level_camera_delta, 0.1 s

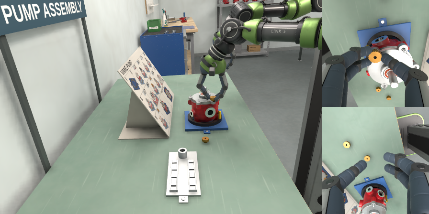R 260 308 1092, 0 100 0, 93 0 -36, 30, tips 0 -24 146, 12 23 147, -12 23 146. L 162 343 814, 1 100 -1, -95 1 32, 15, tips 0 18 144, 12 -14 146, -12 -13 146. Base. Camera 1319, -4 41 91, 100 9 0

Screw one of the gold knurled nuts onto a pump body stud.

R500500500500500500500t500500500i500500500m500500500 L500499499501457501503t500502500i500497500m500498500 B500500500
